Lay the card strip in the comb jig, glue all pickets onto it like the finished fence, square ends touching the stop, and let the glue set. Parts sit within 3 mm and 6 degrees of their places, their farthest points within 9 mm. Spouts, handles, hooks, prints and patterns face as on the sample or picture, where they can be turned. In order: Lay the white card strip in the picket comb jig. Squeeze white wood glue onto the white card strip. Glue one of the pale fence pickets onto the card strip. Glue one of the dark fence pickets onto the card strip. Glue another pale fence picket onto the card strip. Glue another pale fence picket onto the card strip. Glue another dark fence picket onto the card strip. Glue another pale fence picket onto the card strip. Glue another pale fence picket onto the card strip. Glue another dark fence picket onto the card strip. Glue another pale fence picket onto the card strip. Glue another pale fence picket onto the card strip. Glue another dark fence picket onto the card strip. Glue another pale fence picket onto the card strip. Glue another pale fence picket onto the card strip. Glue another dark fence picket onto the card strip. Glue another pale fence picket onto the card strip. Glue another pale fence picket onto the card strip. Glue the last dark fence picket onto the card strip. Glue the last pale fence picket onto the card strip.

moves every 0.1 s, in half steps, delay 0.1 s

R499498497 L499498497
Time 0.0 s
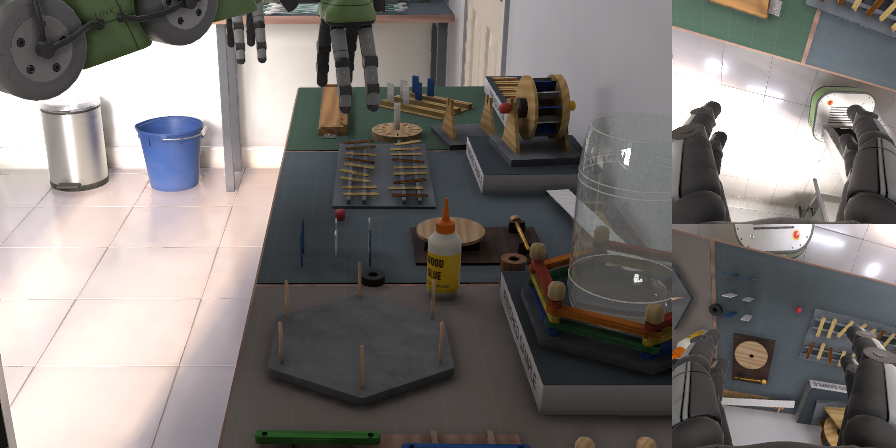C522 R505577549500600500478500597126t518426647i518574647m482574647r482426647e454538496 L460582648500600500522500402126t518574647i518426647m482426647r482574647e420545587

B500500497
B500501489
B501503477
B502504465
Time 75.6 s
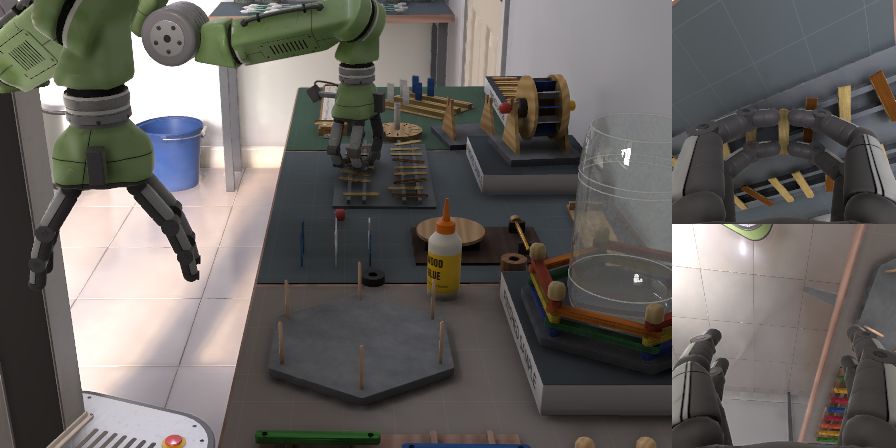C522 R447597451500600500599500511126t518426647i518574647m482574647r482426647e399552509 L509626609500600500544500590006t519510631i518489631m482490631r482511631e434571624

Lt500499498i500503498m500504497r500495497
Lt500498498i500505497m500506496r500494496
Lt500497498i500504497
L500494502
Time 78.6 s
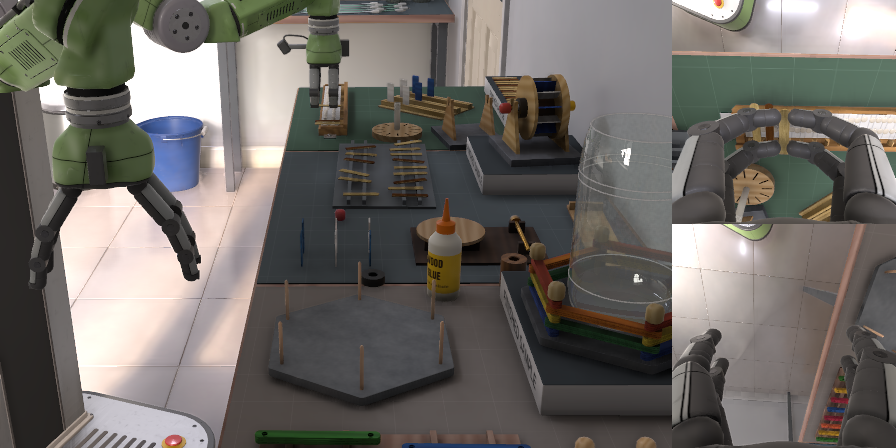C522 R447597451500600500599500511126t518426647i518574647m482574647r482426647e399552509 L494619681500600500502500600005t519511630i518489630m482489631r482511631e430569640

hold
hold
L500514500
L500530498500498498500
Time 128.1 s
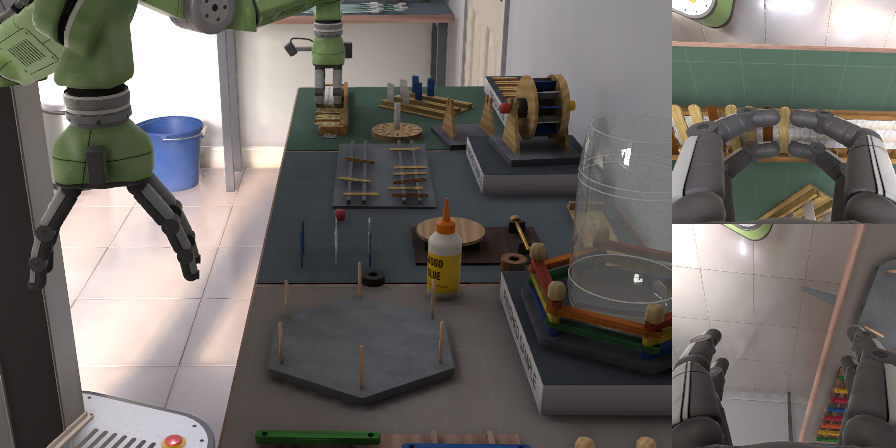C522 R447597451500600500599500511126t518426647i518574647m482574647r482426647e399550509 L496625706500600500501500600010t518513630i518488630m482488629r482513631e439564654

Lm500497501
L500494500
L500484498m500498501
L499470486
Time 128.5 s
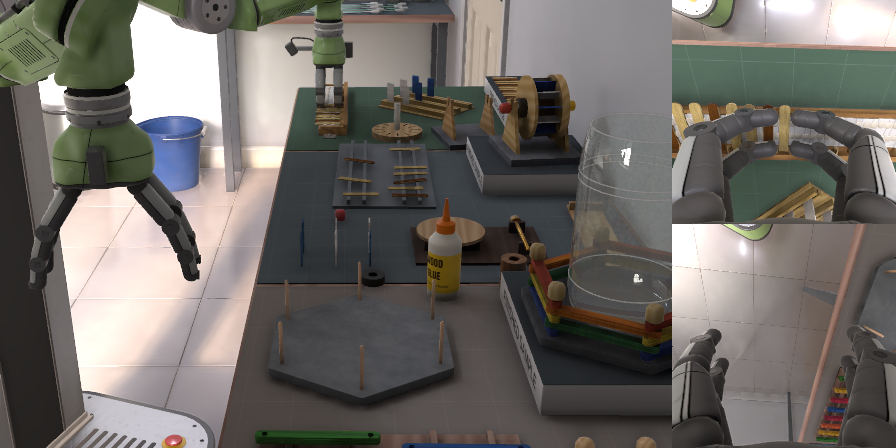C522 R447597451500600500599500511126t518426647i518574647m482574647r482426647e398550509 L496624706500600500501500600011t518514630i518487630m482485630r482514631e440564654

L502456464i500499500
L504456436500498500500
L506468409t500501500
L507482393498496500500t500501501
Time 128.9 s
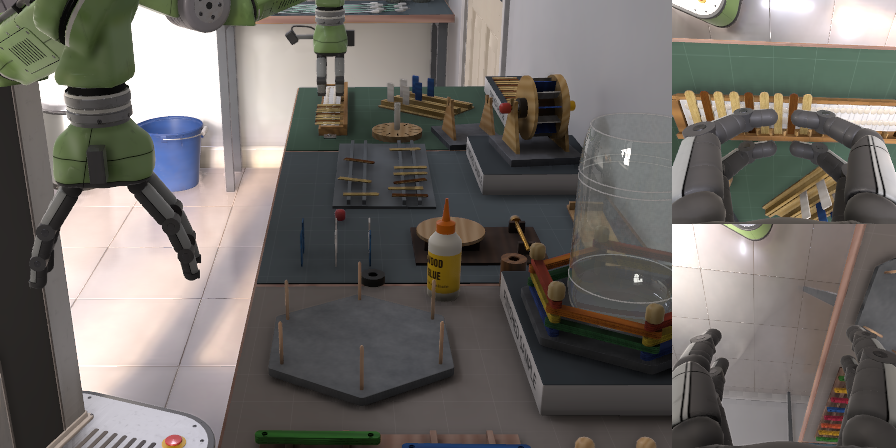C522 R447597451500600500599500511126t518426647i518574647m482574647r482426647e398550509 L498616694500600501500499600012t518514630i518486630m482485630r482514631e437562647

L511492389498496500500
L517496389498496500500
L525498392498496500500
L536498396498496500500
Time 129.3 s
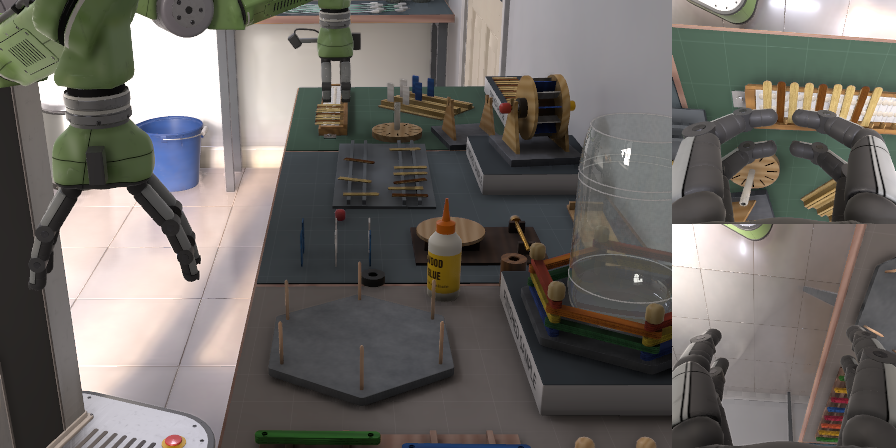C522 R447597451500600500599500511126t518426647i518574647m482574647r482426647e398550509 L501615672500600501497499600013t518515631i518486630m482485630r482514631e432562638

L548498399498496500500
L558498404498496500500
L567498412498496500500
L571500417
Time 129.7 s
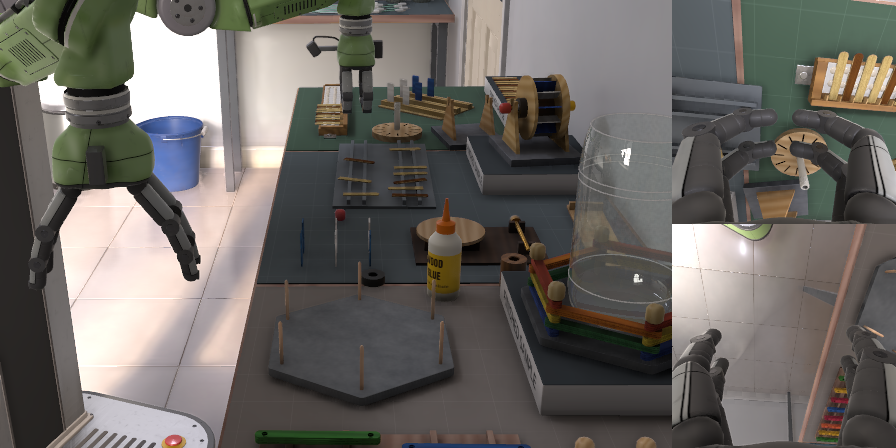C522 R447597451500600500599500511126t518426647i518574647m482574647r482426647e398550509 L513615652499600501494499600013t518515631i518486630m482485630r482514631e439560634

L575502421498496498500
L573512423
L568528432
L551538449
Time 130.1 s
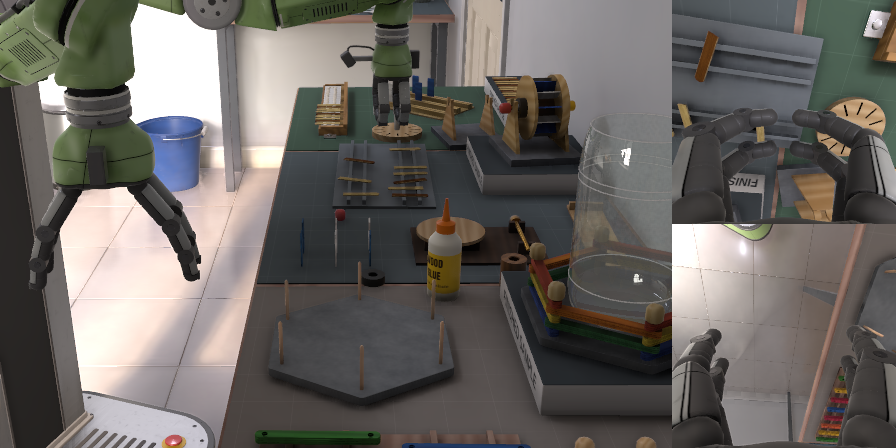C522 R447597451500600500599500511126t518426647i518574647m482574647r482426647e398550509 L528618636499600500492500600013t518515631i518486630m482485630r482514631e452557631

L528542472
L509536489
L500526498
L498514502
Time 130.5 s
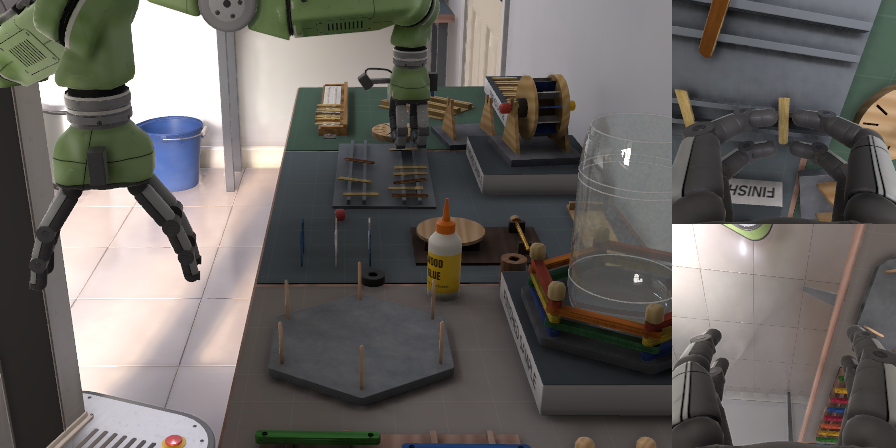C522 R447597451500600500599500511126t518426647i518574647m482574647r482426647e398550509 L532625632500600500492500600013t518515631i518486630m482485630r482514631e455558629

hold
hold
hold
Lt500495500i500505500m500505500r500495500
hold
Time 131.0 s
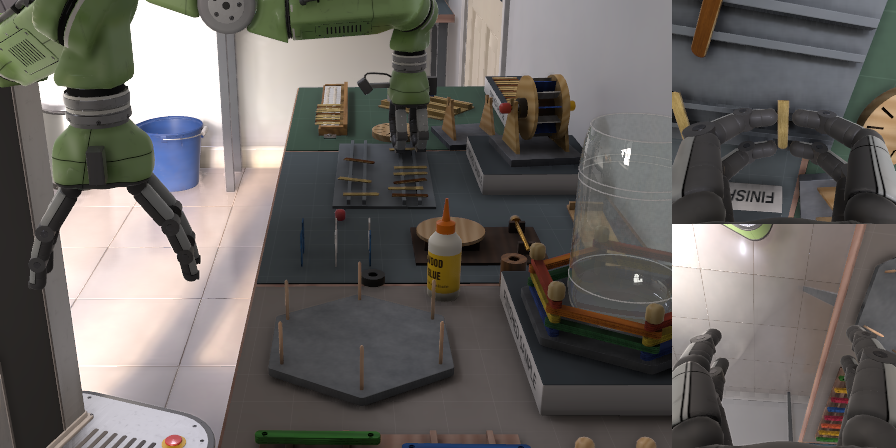C522 R447597451500600500599500511126t518426647i518574647m482574647r482426647e398550509 L532626632500600500492500600013t518515631i518486630m482485631r482514631e455559630

Lt500495500i500505500m500505500r500495500
Lt500496500i500505500m500505500r500495500
L498500500t500500498i500502498m500502498r500497498
Lt500498497i500506496m500506496r500494496
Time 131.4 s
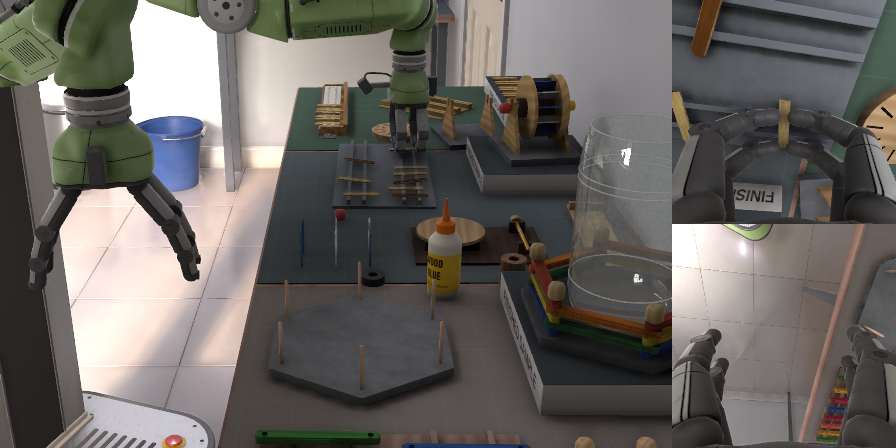C522 R447597451500600500599500511126t518426647i518574647m482574647r482426647e398550509 L532626632500600500492500600005t518510632i518489632m482489632r482510632e455559630

L498496500
L498484502i500505497
L491468511500496500500m500505497
L475454524500492500500
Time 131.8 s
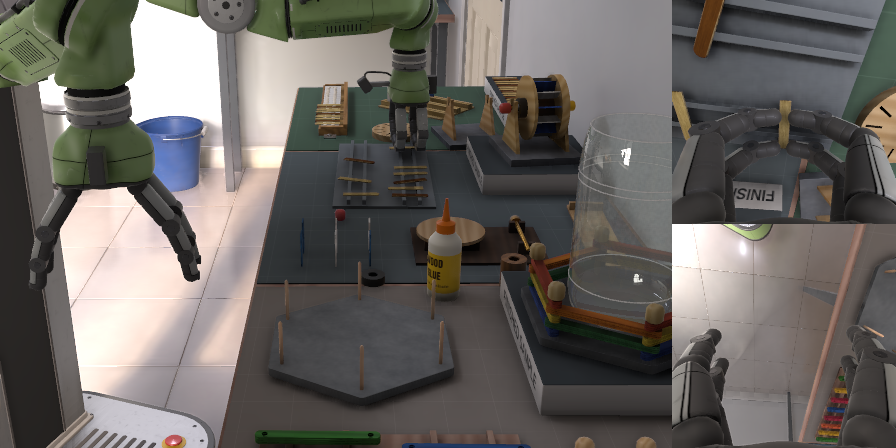C522 R447597451500600500599500511126t518426647i518574647m482574647r482426647e398550509 L532624632500600500492500600005t518511630i518490631m482489631r482510631e454558630

L457454543500474500500
L440464560500444500500e453500517
L432478568500418502500e447506517
Re502500500 L434488568500404502500e451500515
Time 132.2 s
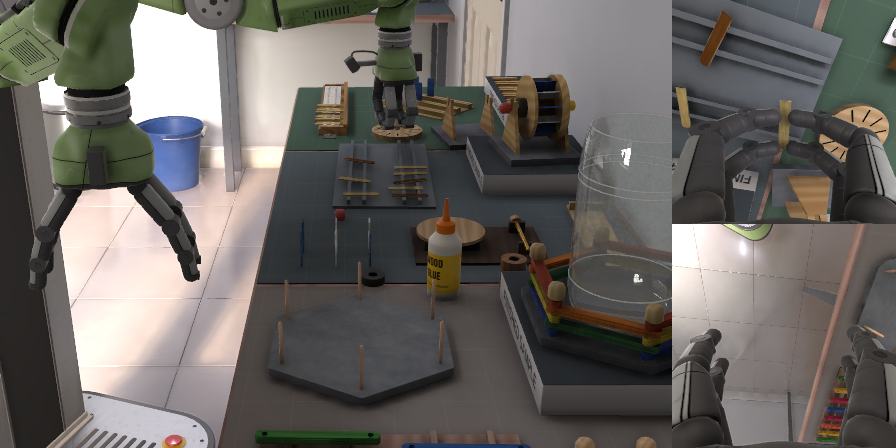C522 R447597451500600500599500511126t518426647i518574647m482574647r482426647e398550509 L525617640501600500472500596005t518511630i518490631m482489631r482510631e447558632

L440496566500400502500
L442498566500398500500
L444500568500398500500
L450498569500398500500
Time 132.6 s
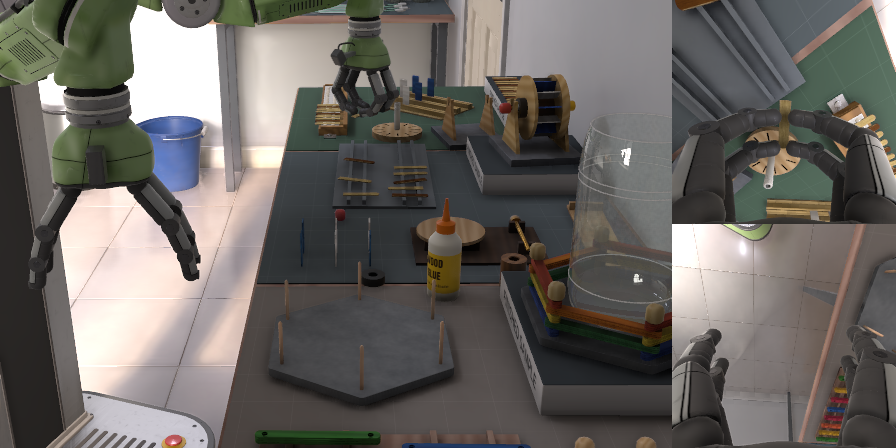C522 R447597451500600500599500511126t518426647i518574647m482574647r482426647e398550509 L511615655501600500412501547005t518511630i518490631m482489631r482510631e435557635

L454500573500398502500
L459500577500398502500
L465498580500400500500
L471498582500400500500
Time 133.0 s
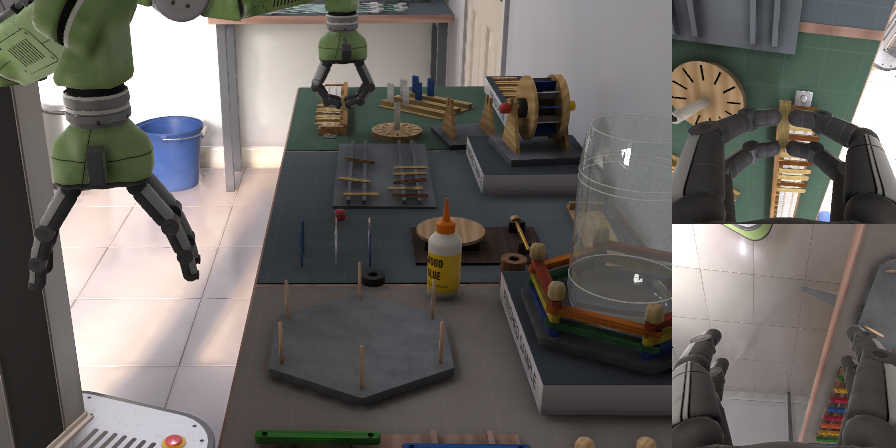C522 R447597451500600500599500511126t518426647i518574647m482574647r482426647e398550509 L502615671500600499403500476005t518511630i518490631m482489631r482510631e432554639

L477498584502398500500
L481498583502398500500
L485498585500400500500
L487500589500400500500
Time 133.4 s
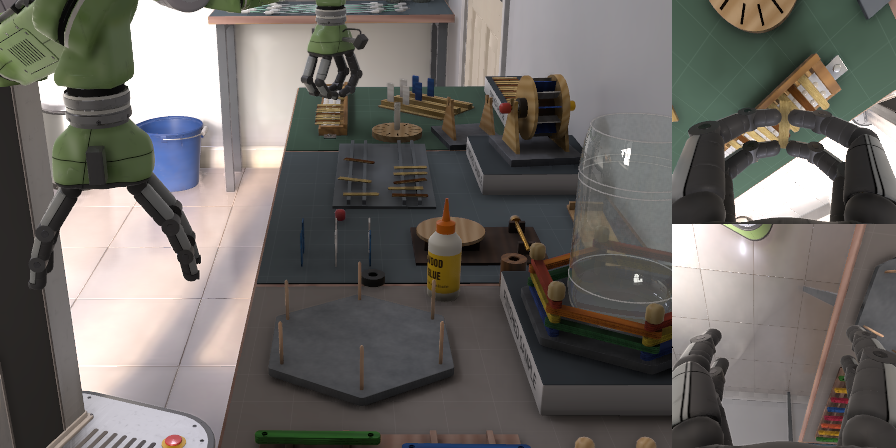C522 R447597451500600500599500511126t518426647i518574647m482574647r482426647e398550509 L497615688500600500443500418005t518511630i518490631m482489631r482510631e434551645

L488504591502412502500e525492547
L487510589502436500500
L490514573502462500500
L493516549502484500500
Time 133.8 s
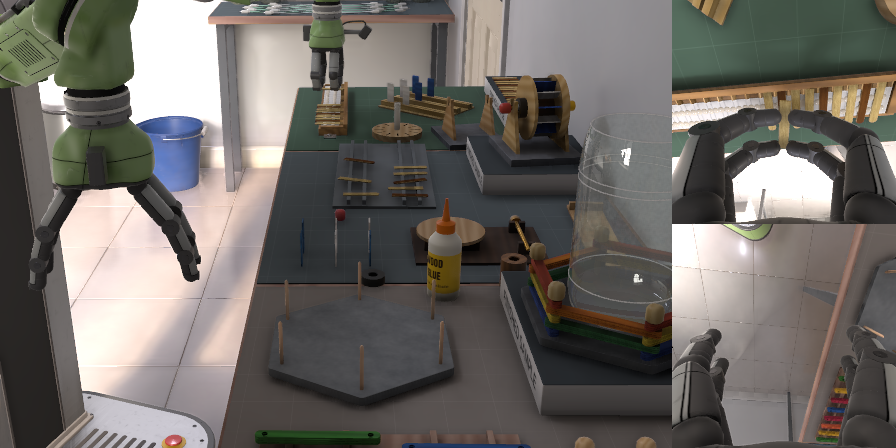C522 R447597451500600500599500511126t518426647i518574647m482574647r482426647e398550509 L495617706500600499496499400005t518511630i518490631m482489631r482510631e439549655

L495514522
hold
hold
hold
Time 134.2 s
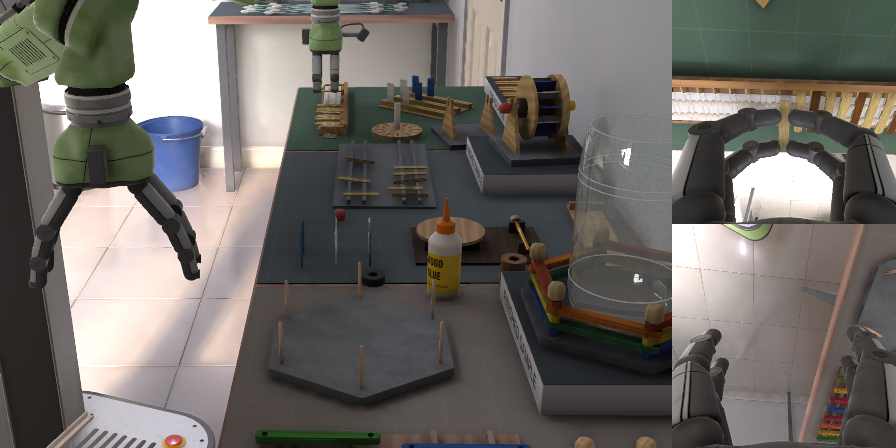C522 R447597451500600500599500511126t518426647i518574647m482574647r482426647e398550509 L495619711500600500500500400005t518511630i518490631m482489631r482510631e440550657

hold
L498500500
L500502500t500498499m500506496r500493495
L500516498500498500500
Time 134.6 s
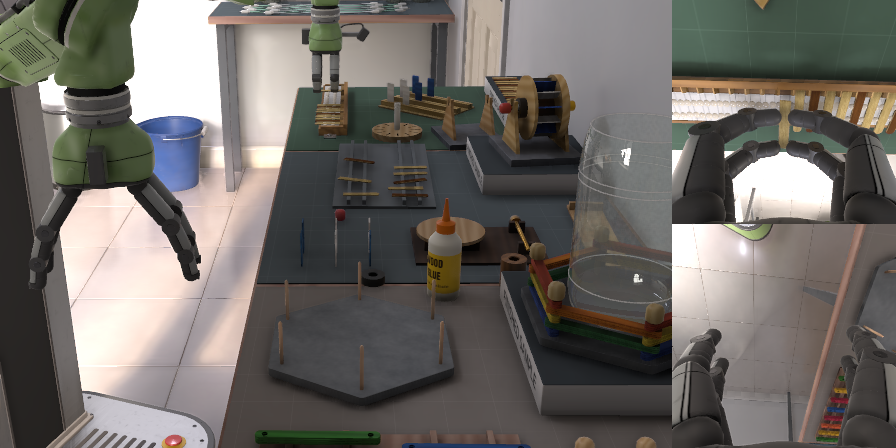C522 R447597451500600500599500511126t518426647i518574647m482574647r482426647e398550509 L495619711500600500499500400005t518511630i518490631m482489631r482510631e440550657

L502528498500496500500
L502530498
L502520500
L502512500
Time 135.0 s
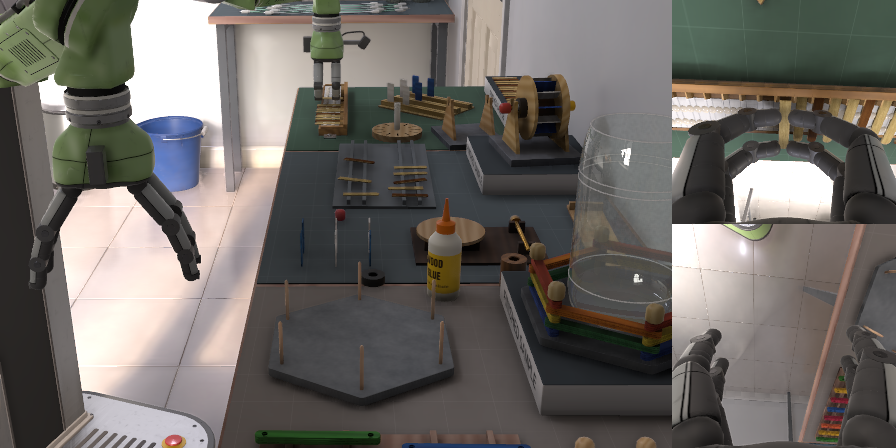C522 R447597451500600500599500511126t518426647i518574647m482574647r482426647e398550509 L495624711499600500501500400005t518511630i518490630m482489630r482511631e441552657

L504504500
hold
L502500498
hold
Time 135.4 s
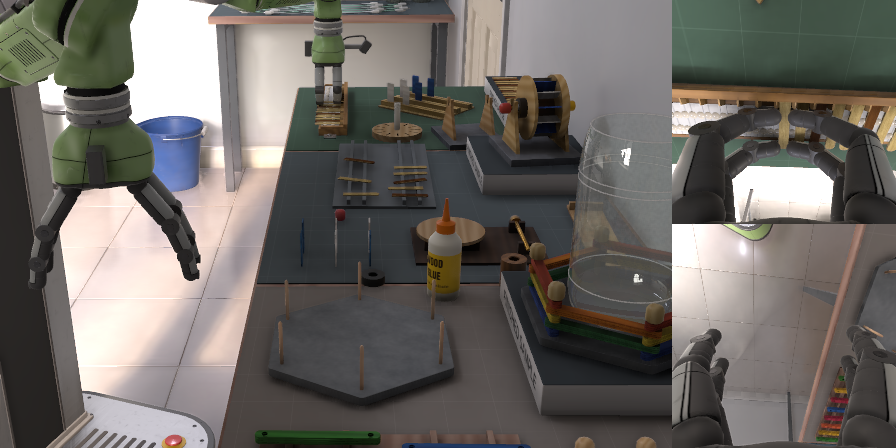C522 R447597451500600500599500511126t518426647i518574647m482574647r482426647e399550509 L496625711500600500501500400005t518511630i518490630m482489630r482511631e441552658

hold
Lt500499500i500503499m500503498r500497498
Lt500500501i500501500m500501500r500499500
Lt500501500i500499500m500499500r500501500
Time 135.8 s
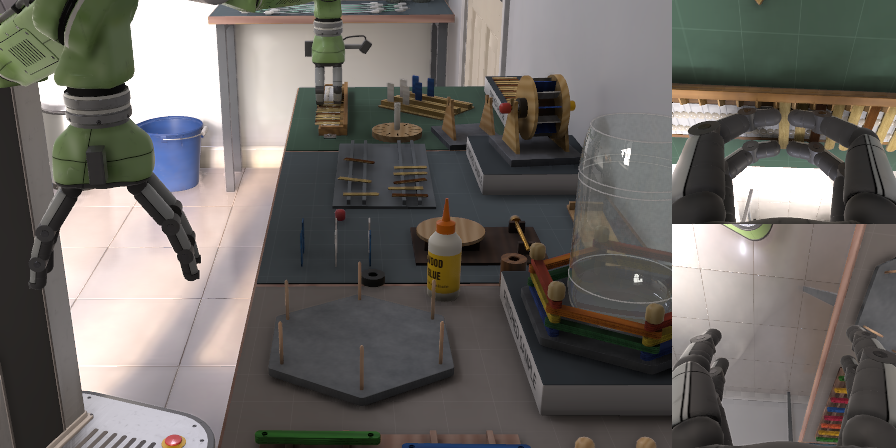C522 R447597451500600500599500511126t518426647i518574647m482574647r482426647e399550509 L496625711500600500501500400005t518511630i518489631m482489630r482511630e441552658

Lt500502500i500498500m500498500r500502500
Lt500504500i500497500m500497500r500503500
L500500500i500497500
Lr500503500
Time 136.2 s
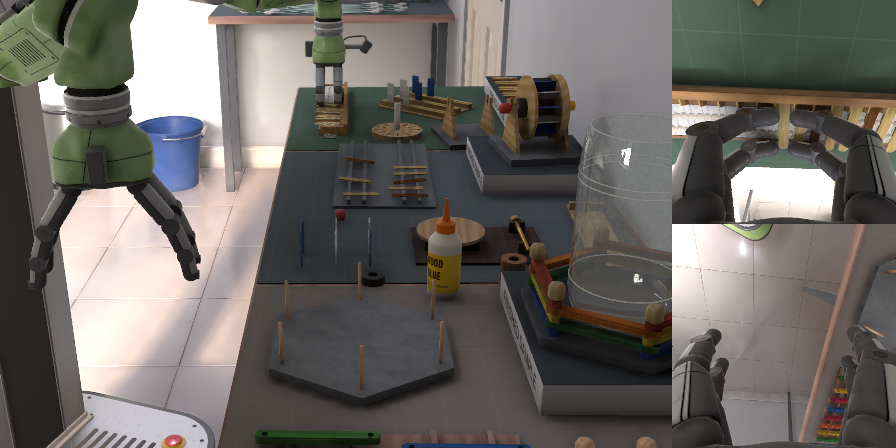C522 R447597451500600500599500511126t518426647i518574647m482574647r482426647e399550509 L496625711500600500501500400011t518514630i518487631m482487631r482513630e441552658

Li500498500
L498494498t500501501i500499500
L498484498r500501501
L501472486
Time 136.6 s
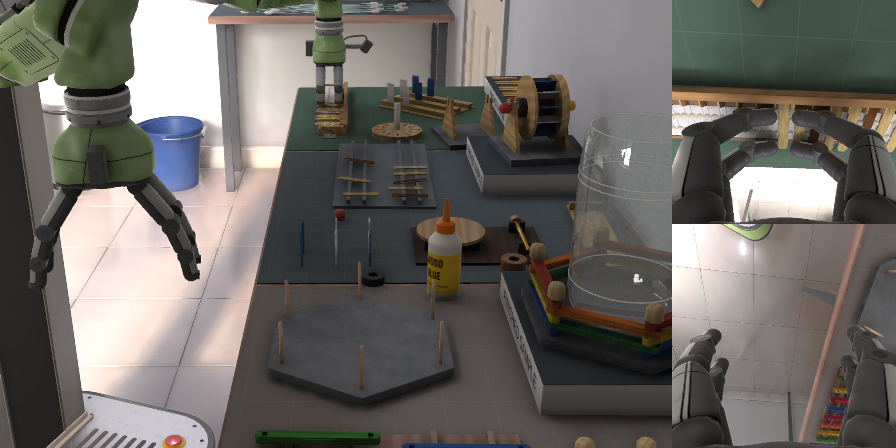C522 R447597451500600500599500511126t518426647i518574647m482574647r482426647e398550509 L496624710500600500501500400013t518515631i518485631m482486631r482515630e441551657

L504464462
L508462433500504500500
L512468411500508500500
L514476399500512500500
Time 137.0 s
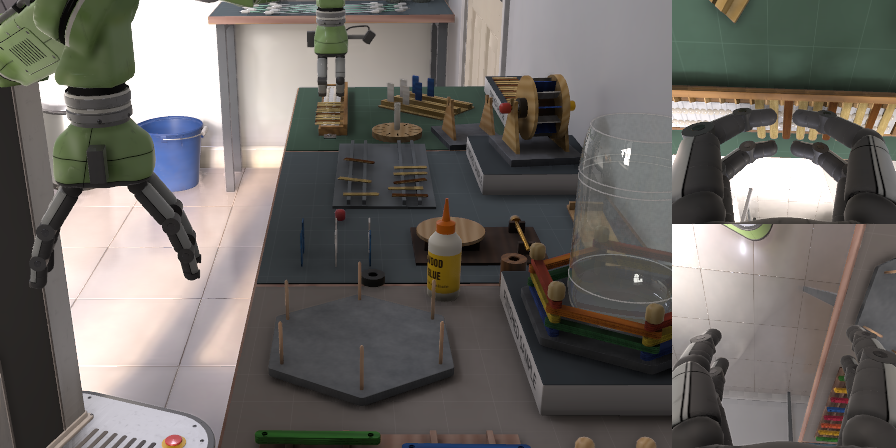C522 R447597451500600500599500511126t518426647i518574647m482574647r482426647e398550509 L498617698500600501498501400014t518515631i518485631m482486631r482515631e438550650

Re500498500 L515484393498516500500e479510451
L515490393498518500500e479516455
L515494393498518500500
L515494393498518500500
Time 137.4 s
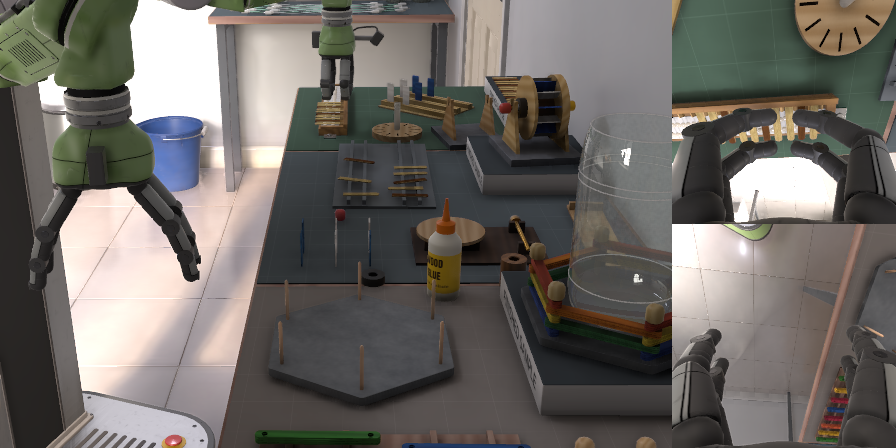C522 R447597451500600500599500511126t518426647i518574647m482574647r482426647e398550509 L502615676500600501487501401014t518515631i518485631m482486631r482515631e433551640

L515496391498520500500
L515498391498520500500
L515500393498518500500
L515502393498518500500
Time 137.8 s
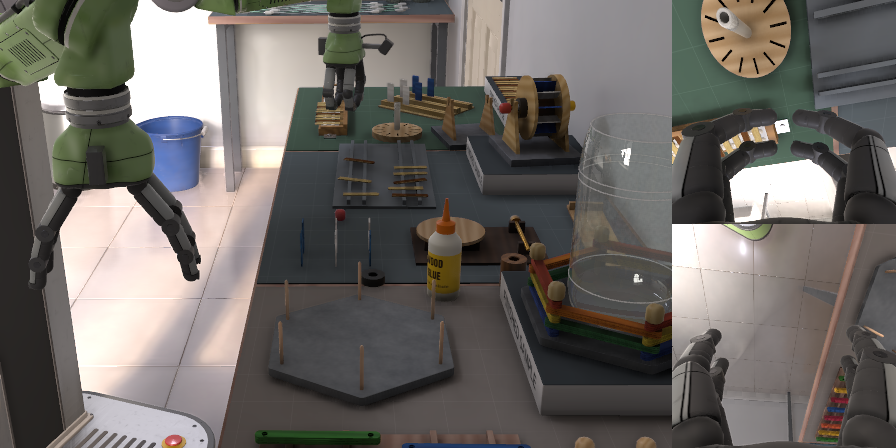C522 R447597451500600500599500511126t518426647i518574647m482574647r482426647e398550509 L505614654500600501473501404014t518515631i518485631m482486631r482515631e431551633

L515504393498518500500
L515506393498518500500
L516510395498518500500
L516518401498514500500
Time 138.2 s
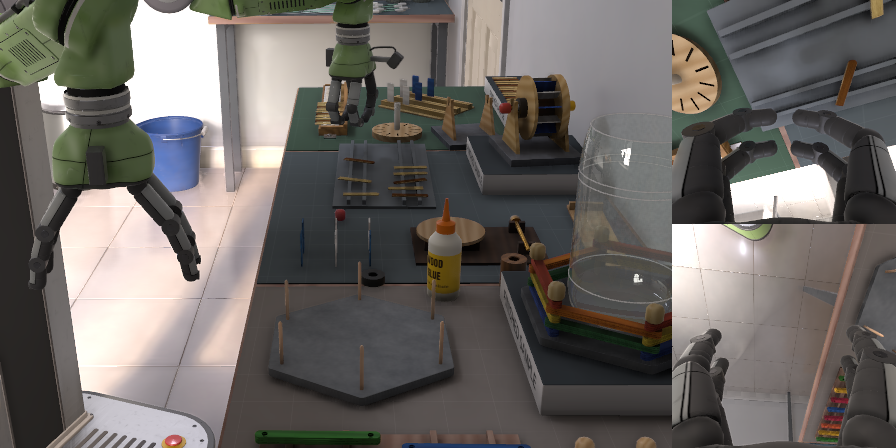C522 R447597451500600500599500511126t518426647i518574647m482574647r482426647e398550509 L508615634500600501462501407014t518515631i518485631m482486631r482515631e431550630

L514528409498508500500
L510536427498504500500
L505538458498502498500
L503532482
